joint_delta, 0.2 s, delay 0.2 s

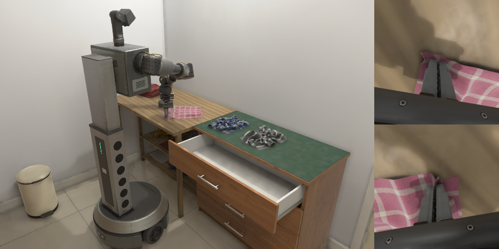R joints 74 -5 -113 83 -66 -13 135, 424 15 795, 0 0 -100, -69 73 0, 3. L joints 81 9 -125 67 -54 5 17, 567 149 795, -1 0 -100, 69 -72 0, 2. Torso joints 807. Base. Camera -1018 -1521 1670, 67 61 -41, 67 -74 -2

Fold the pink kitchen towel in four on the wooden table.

R495500496491504500493515 L493496498488503503495507 B500500500
